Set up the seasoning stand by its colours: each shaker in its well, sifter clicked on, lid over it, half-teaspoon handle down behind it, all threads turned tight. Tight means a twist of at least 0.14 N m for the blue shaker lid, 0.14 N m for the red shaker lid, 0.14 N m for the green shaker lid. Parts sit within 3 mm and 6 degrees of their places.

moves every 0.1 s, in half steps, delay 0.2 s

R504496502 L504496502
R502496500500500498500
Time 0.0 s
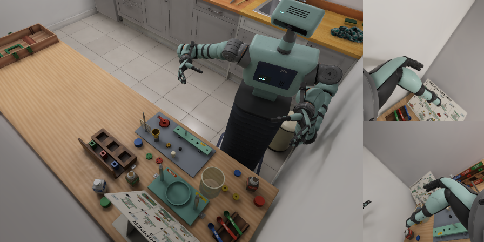C552 R524671447561503421421503439081t513490603i518589604m503590605e533710555 L591642349406513469470511595081t513510603i518411604m503411605e654708393

R500498498500500492500
R496502492500500482500
R490506486498500470500e496520480
R486508478498498456500e492528468
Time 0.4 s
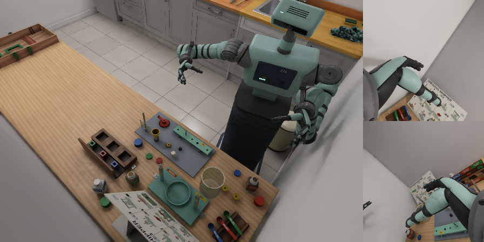C552 R523671446562500421421507439081t513490603i518589604m503590605e533710555 L591642349406513469470511595081t513510603i518411604m503411605e654708393

R484512470500498444500e490530462
R484518460502496434500e488530456
R484524450505494424500e486532446
R486530438509494414500e486534436
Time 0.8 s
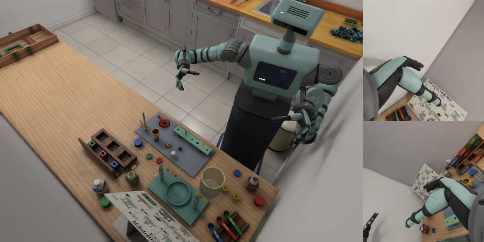C552 R520673440558477422430535437081t513490603i518589604m503590605e531715549 L591642349406513469470511595081t513510603i518411604m503411605e654708393

R495534424513492406500e485534428
R507540412517488402500e485530418 L504498500
R519546400521486398500
R537548390529484394500
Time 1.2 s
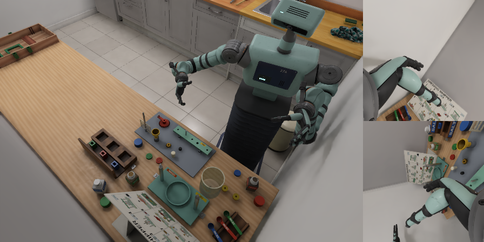C552 R516680425538449423473573438081t513490603i518589604m503590605e529723535 L591642349406513469470511595081t513510603i518411604m503411605e654708393

R557550382537482394500
R577552381545480398500e491506388
R597550383551480404500e493494386
R613548389559482412500e495484384
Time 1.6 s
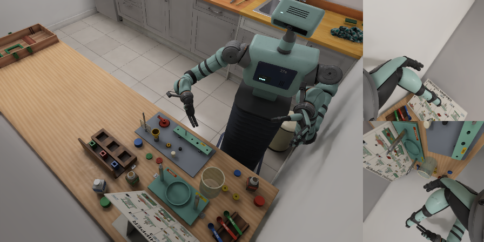C552 R524691400506450414545579457081t513490603i518589604m503590605e526728513 L591642349406513469470511595081t513510603i518411604m503411605e654708393

R627546399565486420500e499476384
R635544415571490431500e505468388
R635540431572494441500e509460392
R630538447570500451500e513454398
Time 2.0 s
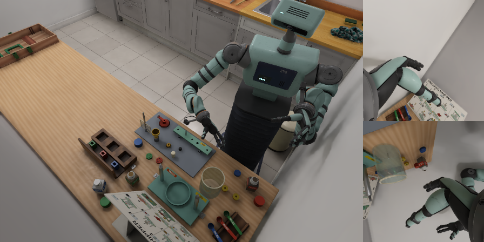C552 R549704375497492400590544494081t513490603i518589604m503590605e526726488 L591642349406513469470511595081t513510603i518411604m503411605e654708393

R620536459570506461500e517452406
R608532471566510470500e519448412
R594530481560516478500e521448424
R578526489552520484500e522448434
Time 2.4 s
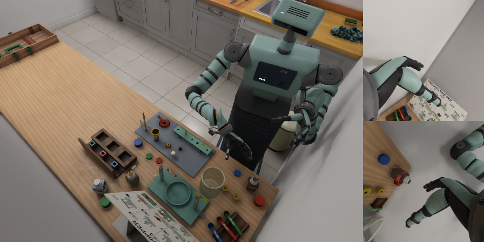C552 R576715364501544410599509505081t513490603i518589604m503590605e529717466 L591642349406513469470511595081t513510603i518411604m503411605e654708393

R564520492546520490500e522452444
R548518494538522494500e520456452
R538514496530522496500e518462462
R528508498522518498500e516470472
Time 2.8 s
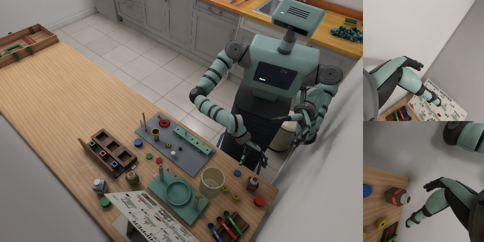C552 R591722361495574433600499491081t513490603i518589604m503590605e533707452 L591642349406513469470511595081t513510603i518411604m503411605e654708393

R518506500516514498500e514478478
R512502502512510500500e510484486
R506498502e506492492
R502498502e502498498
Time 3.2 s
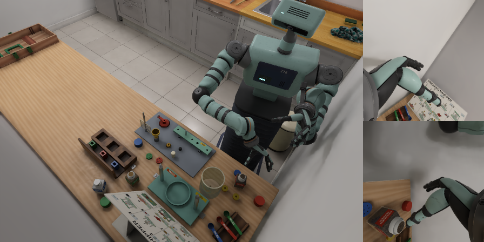C552 R596725361488584447598500478081t513490603i518589604m503590605e537700445 L591642349406513469470511595081t513510603i518411604m503411605e654708393

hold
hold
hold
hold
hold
